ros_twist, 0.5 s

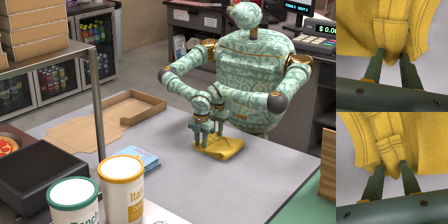R 499 -28 878, 1 2 -100, 8 100 2, 28. L 365 -23 879, 0 3 -100, -7 -100 -3, 28. Base. Camera 1886 805 1810, -73 -53 -43, -58 81 -1

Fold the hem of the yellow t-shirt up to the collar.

right_twist: {linear: {x: -0.007, y: -0.078, z: -0.003}, angular: {x: -0.04, y: 0.00, z: 0.00}}
right_gripper: {position: 0.028}
left_twist: {linear: {x: -0.006, y: -0.077, z: -0.005}, angular: {x: -0.04, y: 0.00, z: 0.00}}
left_gripper: {position: 0.028}
cmd_vel: {linear: {x: 0.000, y: 0.000}, angular: {z: 0.000}}
